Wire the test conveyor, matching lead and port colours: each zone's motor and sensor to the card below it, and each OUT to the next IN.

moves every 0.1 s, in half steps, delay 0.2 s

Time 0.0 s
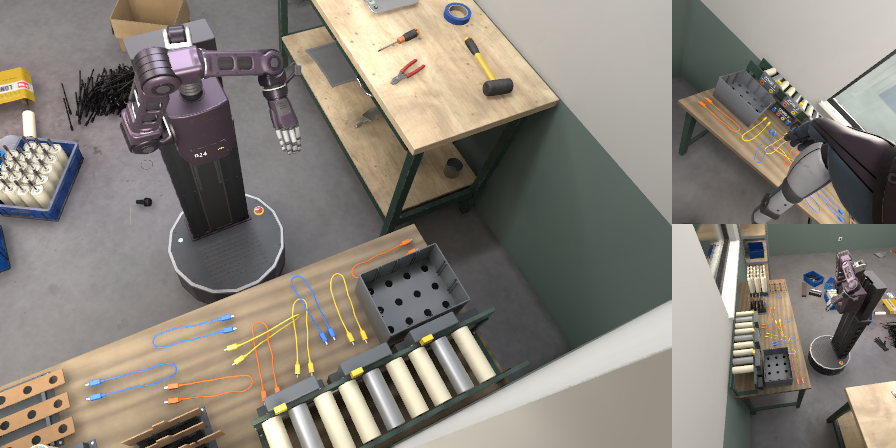C561 R487762459500600500546500411080t513490603i518589604m503590605r489590602l476588586e415704452

hold
R500496500
R500488500e500488500
R500476500e500474500
R502464501e500460500
R502454501e500456500
R502444501e498454499
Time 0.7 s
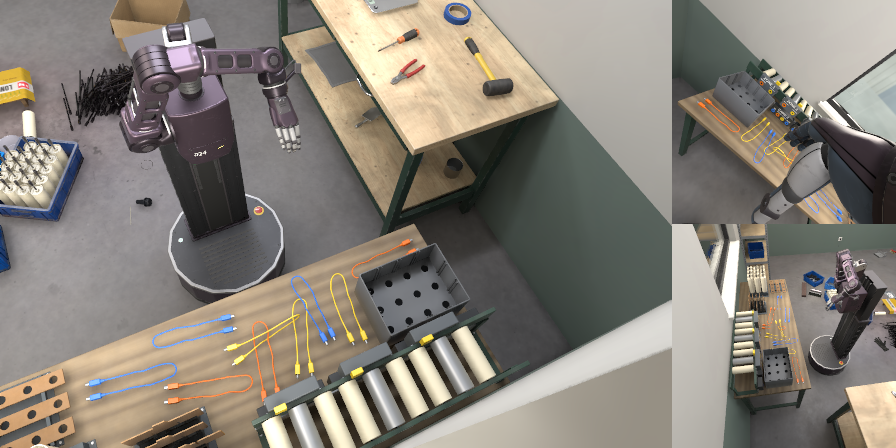C561 R487759459500600500546500411080t513490603i518589604m503590605r489590602l476588586e414702452

R500446500e498454499
R500452500e498456499
R500458500e500458500
R500458500e500458500
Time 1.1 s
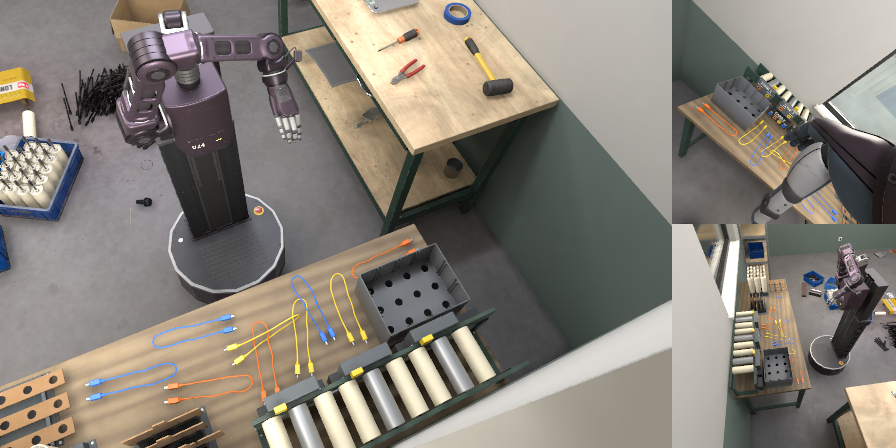C561 R487748459500600500546500411080t513490603i518589604m503590605r489590602l476588586e414693452

R500458500e500458500
R500458500e500456500
R500458500e500456500
R502458501e500456500
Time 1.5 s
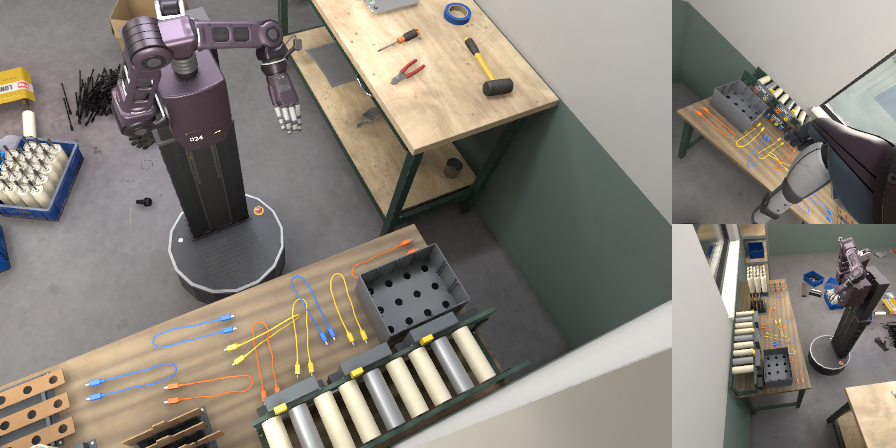C561 R487739459500600500546500411080t513490603i518589604m503590605r489590602l476588586e414684452

R502458501e502456501
R500454500e500456500
R500458500e500456500
R500458500e500456500
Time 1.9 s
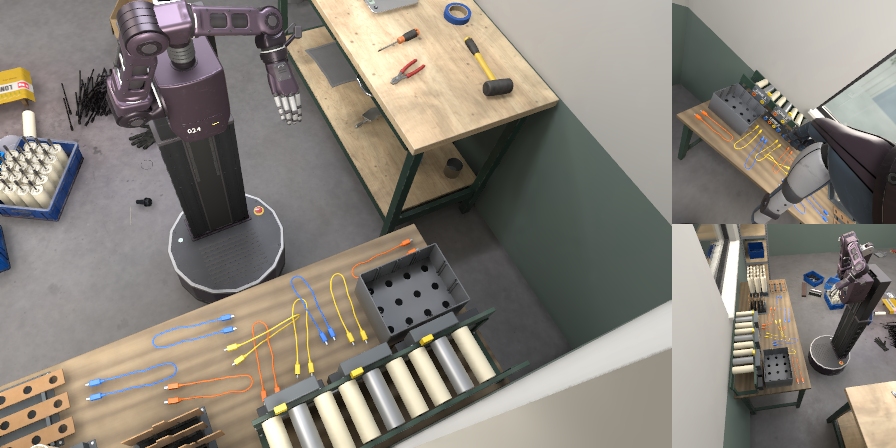C561 R487731459500600500546500411080t513490603i518589604m503590605r489590602l476588586e414675452

R500458500e500456500
R502460501e500456500
R502472501e504460501
R500486500e502476501
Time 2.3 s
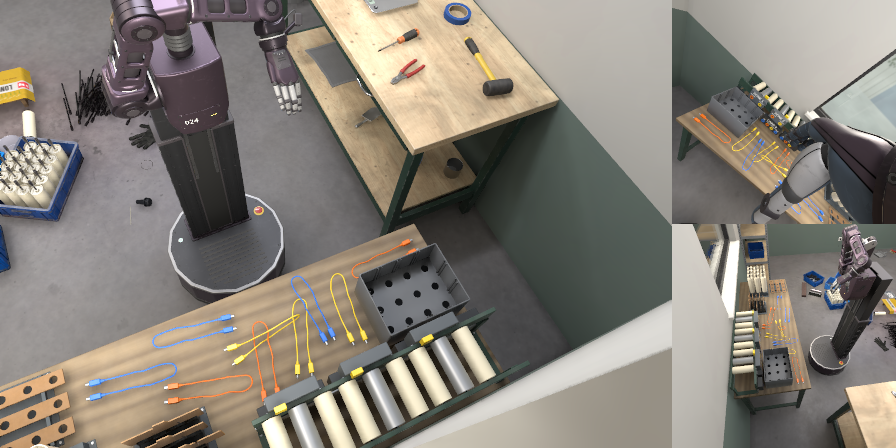C561 R487722459500600500546500411080t513490603i518589604m503590605r489590602l476588586e414666452

R500496500
hold
hold
hold
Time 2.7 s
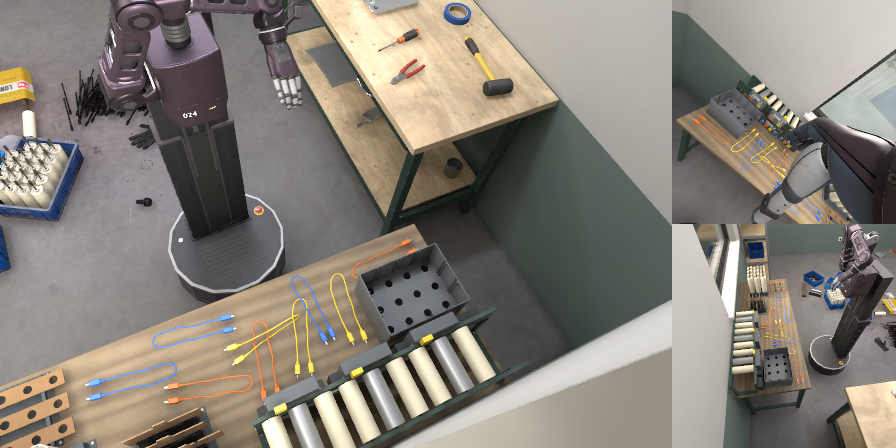C561 R487718459500600500546500411080t513490603i518589604m503590605r489590602l476588586e415660452

hold
B504505505
B510512513
B518521523
B524528531
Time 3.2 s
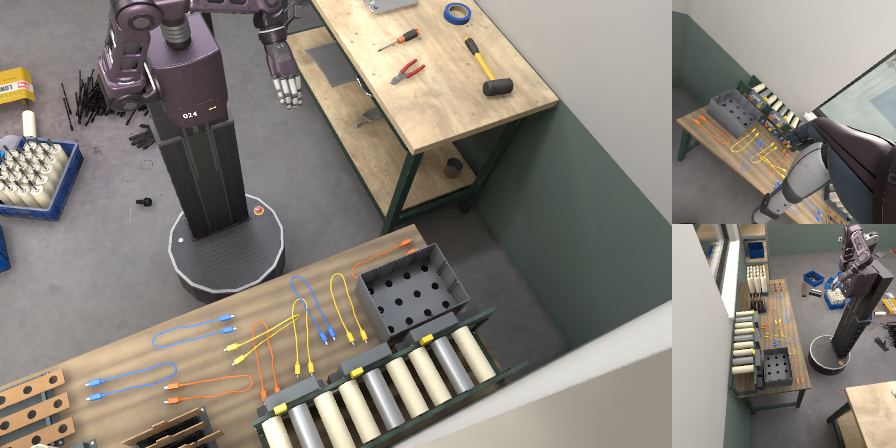C561 R487718459500600500546500411080t513490603i518589604m503590605r489590602l476588586e415661452

B531536539
B535543545
B539548550
B541552554
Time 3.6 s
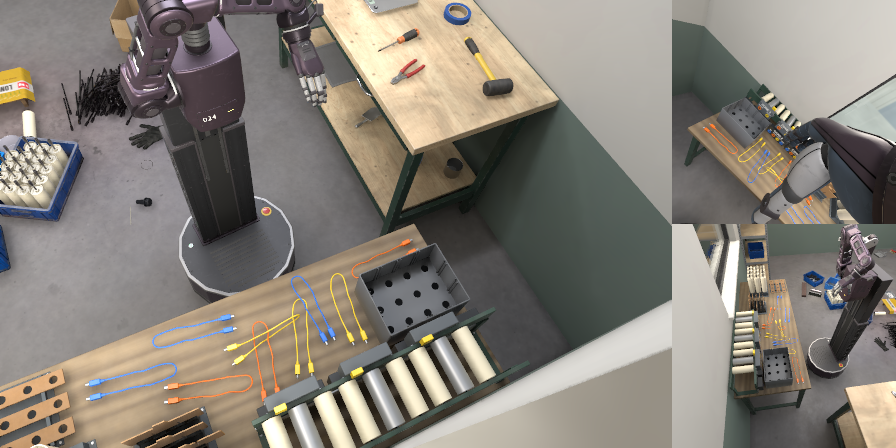C561 R504718463500600500554500416080t513490603i518589604m503590605r489590602l476588586e433661449

B543554557
B544555558
B545555559
B543553556
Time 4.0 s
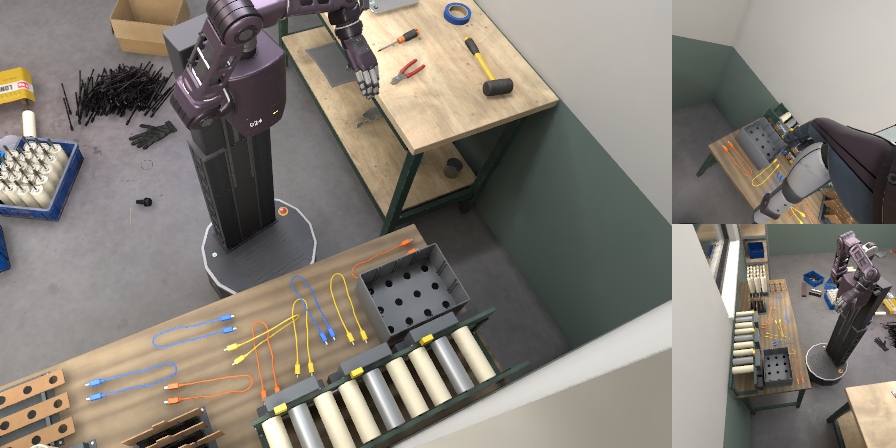C561 R539718474500600500567500426080t513490603i518589604m503590605r489590602l476588586e476661449

B540551553
B537546549
B533540543
B528533536
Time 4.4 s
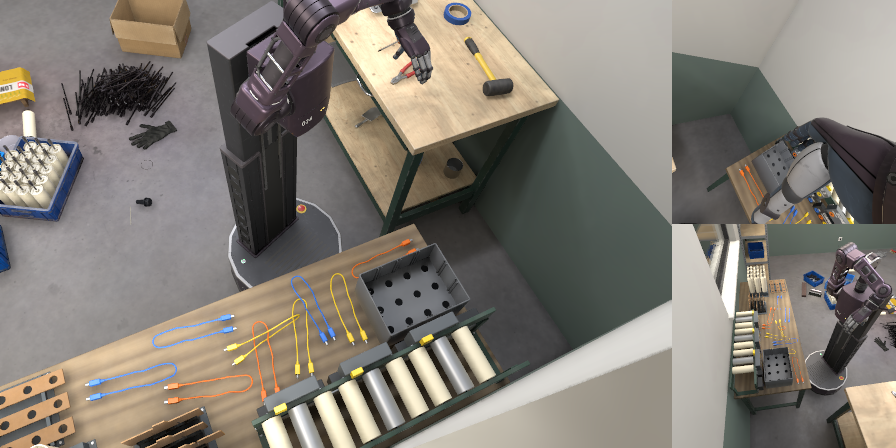C561 R569718489500600500578500438080t513490603i518589604m503590605r489590602l476588586e509661455

B521526527
B515518519
B508509510
hold
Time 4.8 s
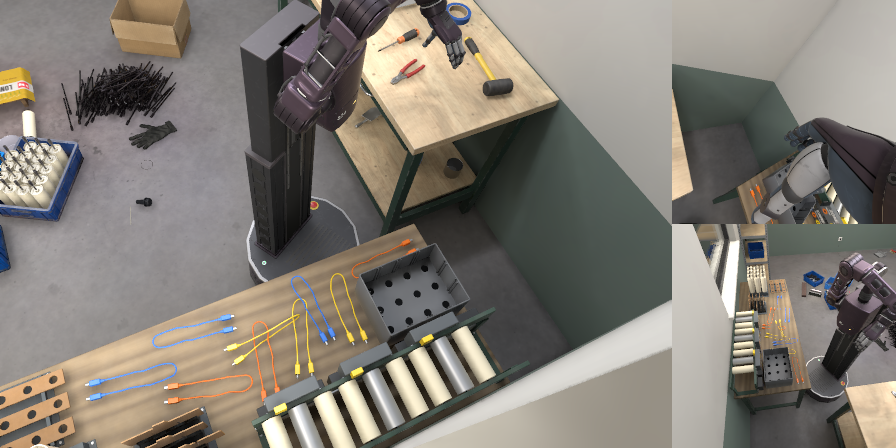C561 R585718501500600500583500445080t513490603i518589604m503590605r489590602l476588586e524661459

hold
hold
hold
hold
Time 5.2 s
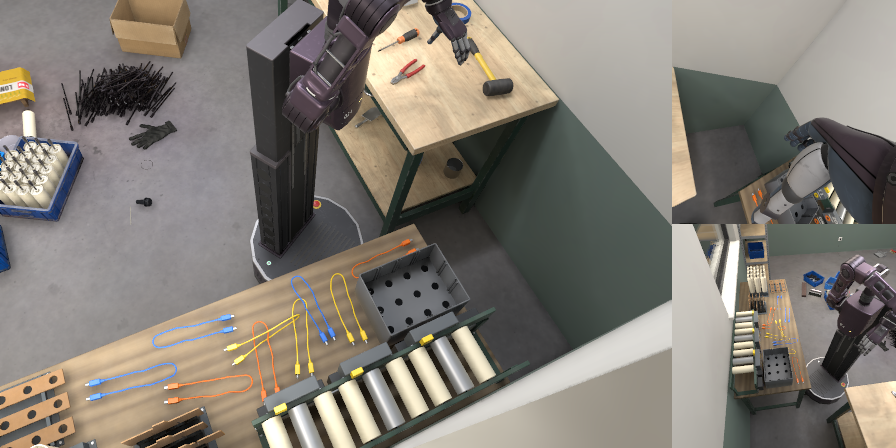C561 R586718503500600500584500446080t513490603i518589604m503590605r489590602l476588586e528661460

hold
hold
hold
R495512484500506500500t500506501i500494501m500493500r500493500l500495503
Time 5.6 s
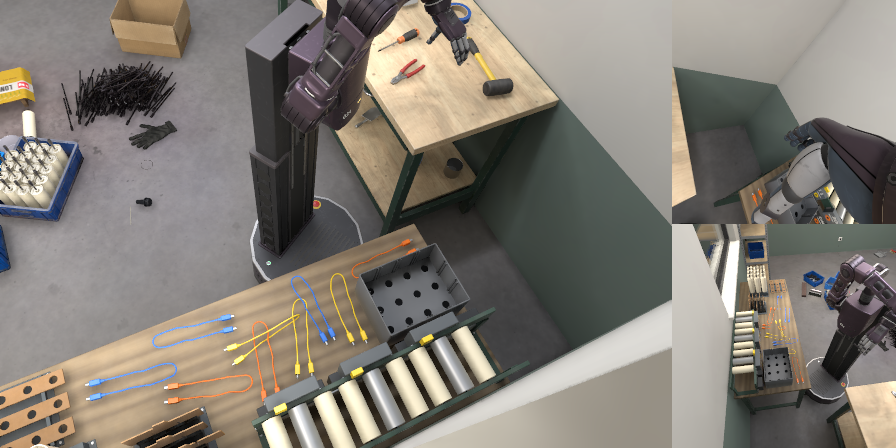C561 R587718503500600500584500446080t513490603i518589604m503590605r489590602l476588586e528661460

R492526466501514503500t500512501i500488501m500488500r500488500l500491504e506502475
R488538448503522503500t500513501i500487501m500488500r500488500l500491504e513506460
R486546434503528505500t500512500i500489500m500488500r500488500l501492503e514506456
R484556421503532505500t500504500i500499500m500499500r500494500e518510445
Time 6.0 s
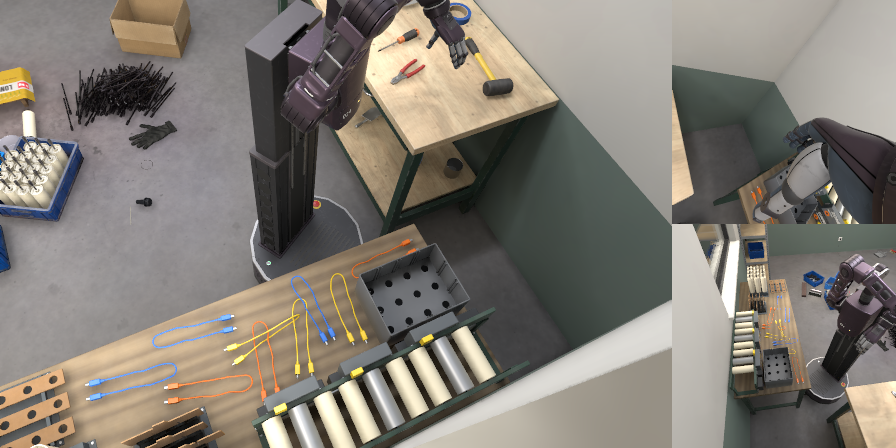C561 R586720500500600500582500443075t513495604i518582606m503583605r490583602l476583588e528661458

R480564413504536506500t501520499i500490500m500494500r500494500l500494501e520514439
R478568411505538504500t500506500i500498500m500498500e507510447
R480568407505538504500t501522497i500489499m500492499e493502464
R478564411505538504500t500494500i500501500m500497500e492502468
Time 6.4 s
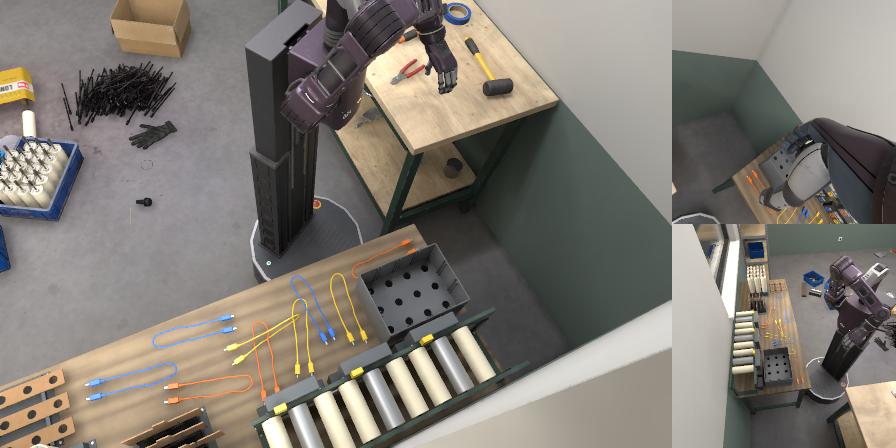C561 R582733482497600505565506424047t513513605i518570606m503574605r490572602l477573591e532663445

R478564411505538504500i500501500e500508462
R479566409505538504500t499488501e510520449
R479566409505538504500e513526441
R479566409505538504500e512526445
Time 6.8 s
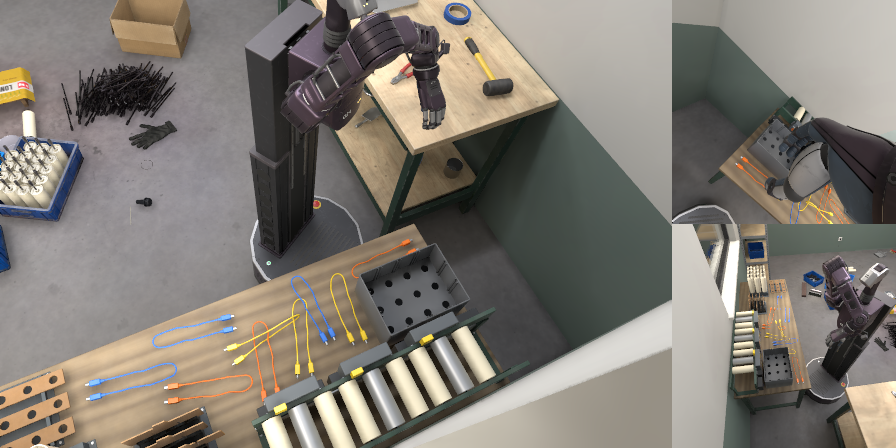C561 R578745466497600509545510411042t513514604i518568606m503569605r490570602l477572591e531664439

R477566408506538502500e510530442
R477566410504538501500e510544423
R478566413504538501500e506550418
R478568411506538502500e499550426
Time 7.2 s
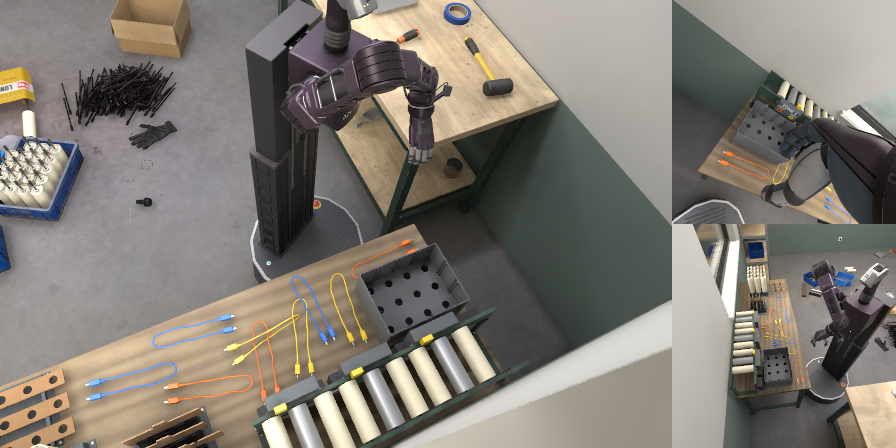C561 R572760445498599515516516403048t512509605i518569606m503570605r490570602l477572591e533672422

R478566411506538500500e491544436
R477566410504538499500e482556425
R477564410504538499500e474566418
R478564411505538497500e465576415
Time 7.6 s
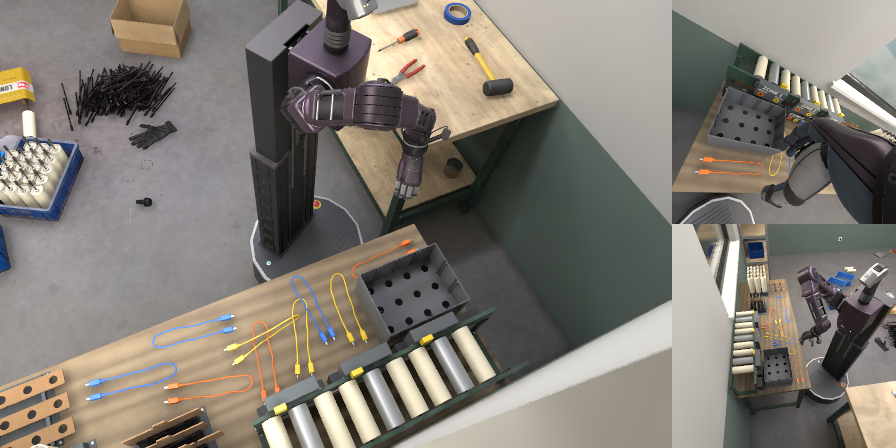C561 R568773428501598520493520402048t512509605i518569606m503570605r490570602l477572591e533679411

R478564413505538497500e458576423
R476566412505538497500e457570438
R478566413505538497500e454570447
R477564415503538497500e452572453
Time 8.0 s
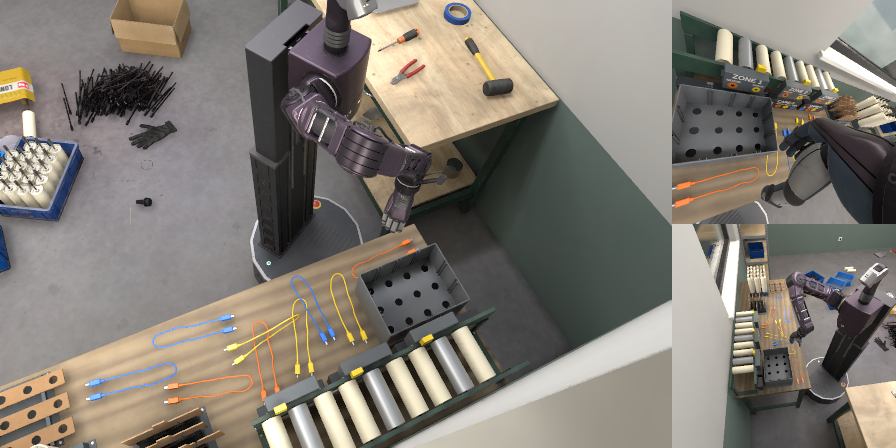C561 R563788407509597523464525410048t512509605i518569606m503570605r490570602l477572591e523698391

R476566412503538497500e445578455
R476564412504538495500e442584460
R476564412504538495500e443580469
R477564415504536495500e452576478
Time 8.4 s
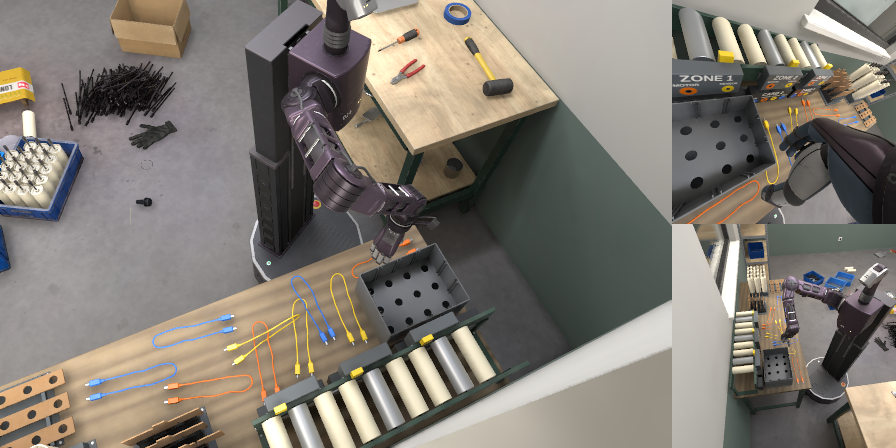C561 R559800391516596523444529422048t512509605i518569606m503570605r490570602l477572591e515709384

R480562420504534495500e464568486
R482560438501528496500e482564492
R488560458501520498500
R496552480499510497500
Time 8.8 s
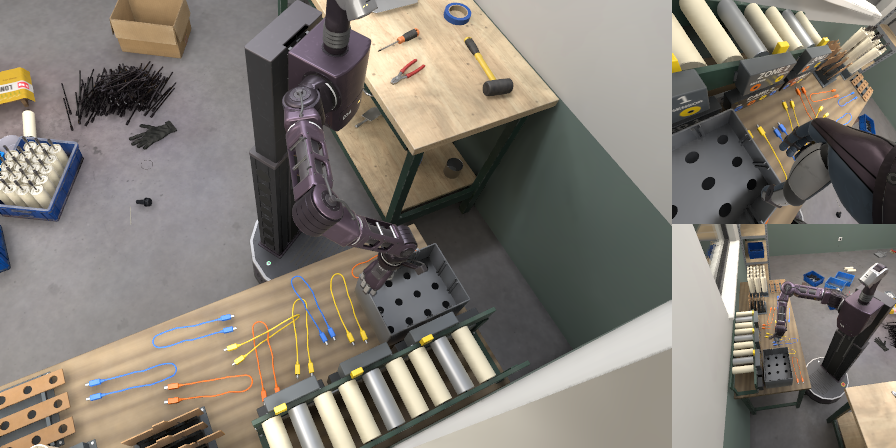C561 R554814373525594522427533440048t512509605i518569606m503570605r490570602l477572591e506725379

R500540494499504497500e504534501
R500522500e496522501
Re494510500
hold
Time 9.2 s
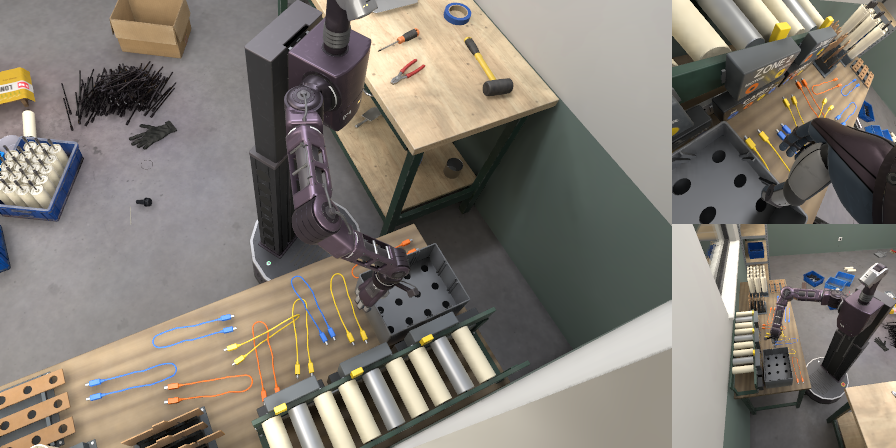C561 R553825367528594519422534447048t512509605i518569606m503570605r490570602l477572591e506735379

R501498504
hold
hold
hold
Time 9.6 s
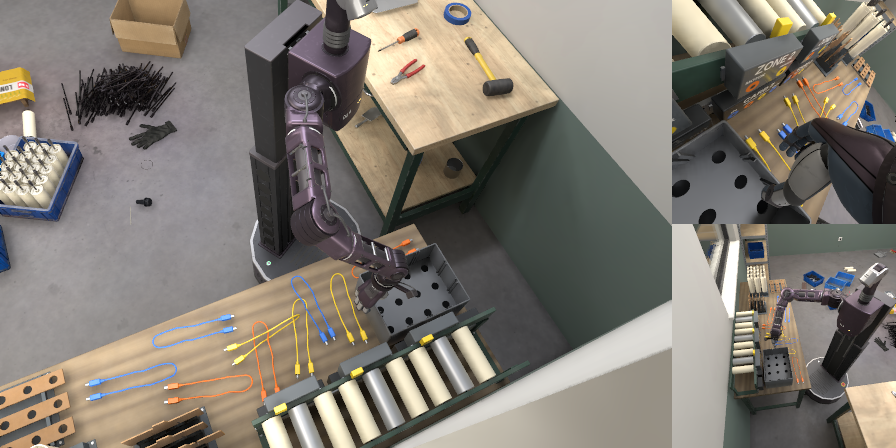C561 R553826366529594519422534447048t512509605i518569606m503570605r490570602l477572591e506735379

R501498504
R501496504
hold
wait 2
R501510504
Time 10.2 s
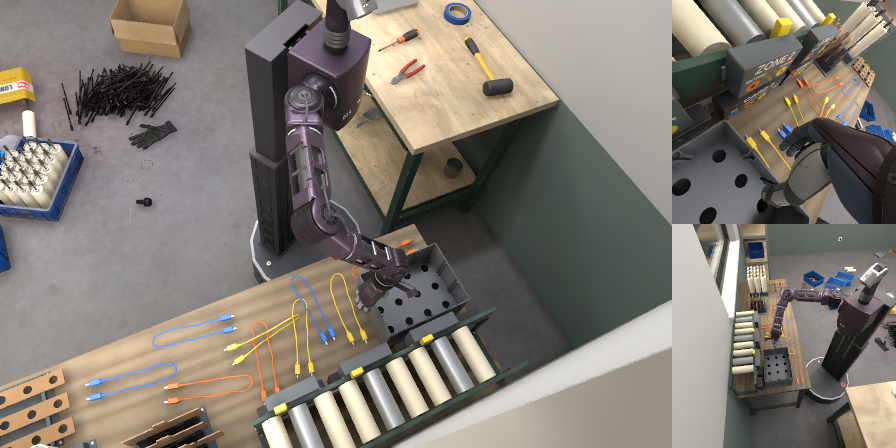C561 R553825367529594519422534447048t512509605i518569606m503570605r490570602l477572591e506735379

R501522504
R501534504500498500500e510526503
R503540503e507536504
R503550505500498500500
R503552505500498500500
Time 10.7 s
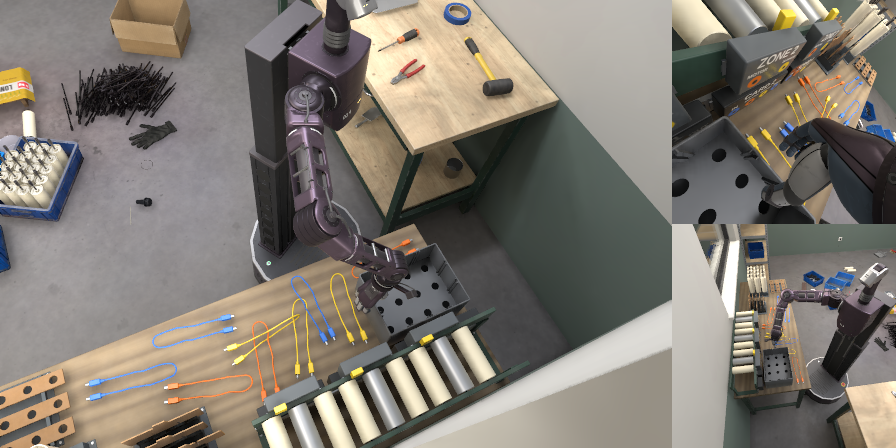C561 R553831367528594520423534447048t512509605i518569606m503570605r490570602l477572591e508740380

R503548505
R501540503498498499500
R501530503
R501522503
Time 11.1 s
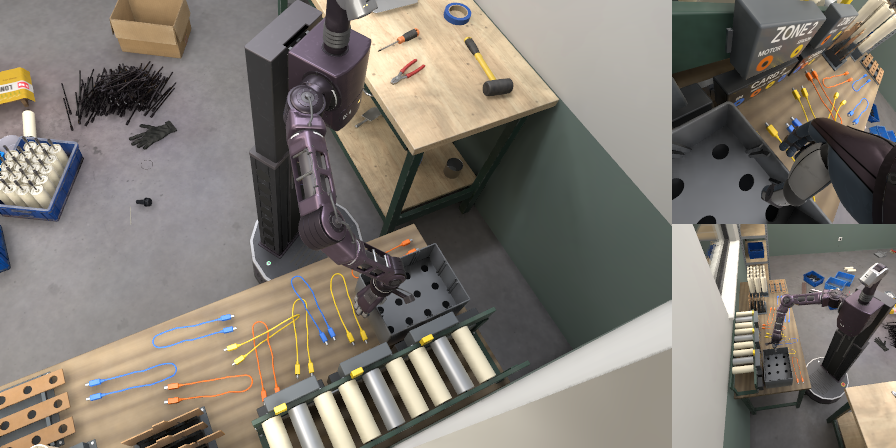C561 R554840368528594520423535446048t512509605i518569606m503570605r490570602l477572591e511745381

R501512504
hold
hold
hold
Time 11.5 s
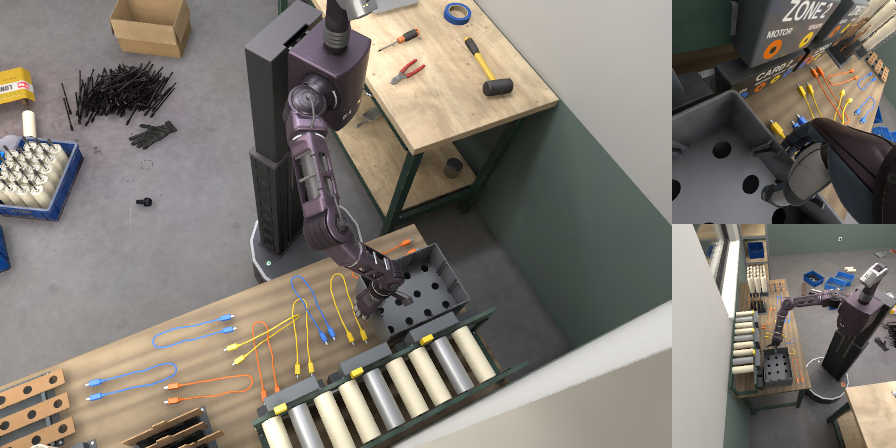C561 R554845368528594520424534445048t512509605i518569606m503570605r490570602l477572591e513748382

Rt500505500i500496500m500495500r500495500l500493500
hold
Rt500505500i500495500m500495500r500495500l500494500
Rt500505500i500495500m500495500r500495500l500494500
Ri500494500m500495500r500495500l500493500
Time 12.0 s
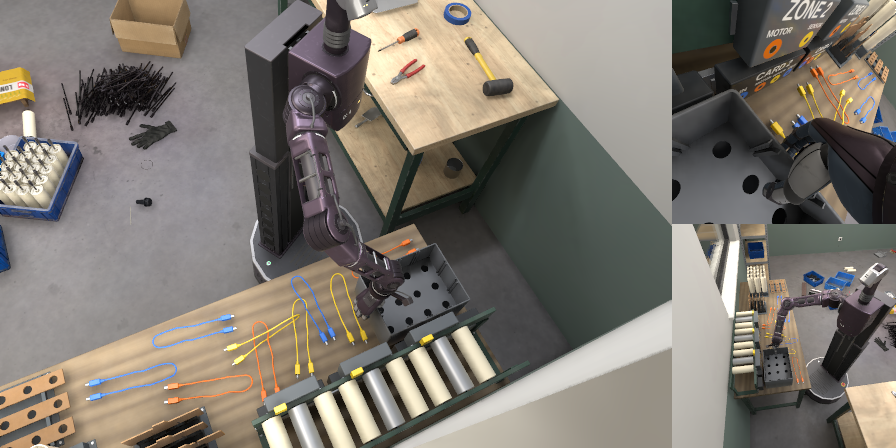C561 R554845368528594520424534445040t513513605i518566606m503565605r490566602l476566591e513748382

Rt500504500i500494500m500495500r500495500
Rt500505500i500494500m500495500r500495500l501494500
Rt500505500i500494500m500495500r500495500l501495500
Rt500505500i500494500m500495500r500495500l500495500
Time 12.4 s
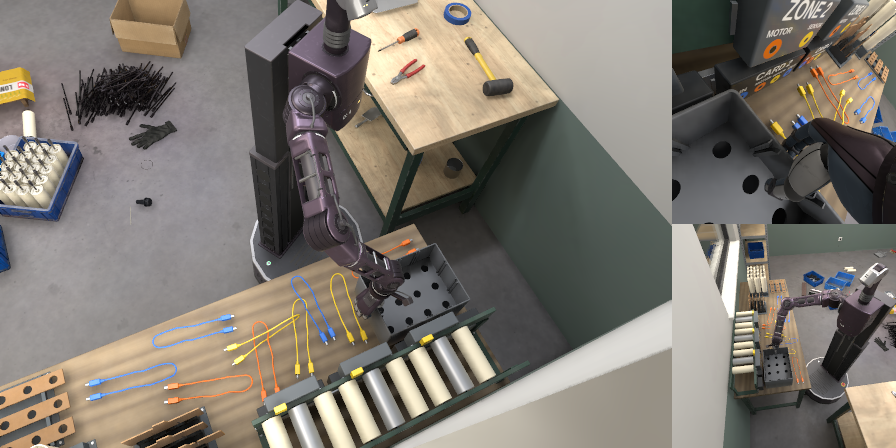C561 R554845368528594520424534445028t513518605i518558606m503559605r490560602l477558591e513748382

Rt500505500i500494500m500495500r500495500l500496500
Rt500505500i500494500m500495500r500494500l500496500
Rt500506500i500493500m500495500r500495500l500496500
Rt500506500i500493500m500495500r500494500l500496500
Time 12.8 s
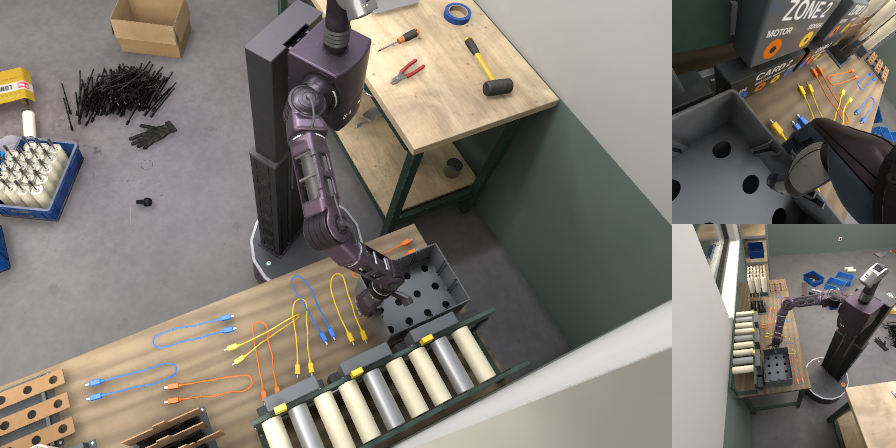C561 R554845368528594520424534445017t513523605i518552606m503553605r490554602l477553591e513748382

Rt500506500i500499499m500495500r500494500l500496500
Rt500506500m500494500r500494500l500496500
Rt500506500i500500499m500494500r500494500l500496500
R501492503t500504499i500498499m500499499r500495500l500496500
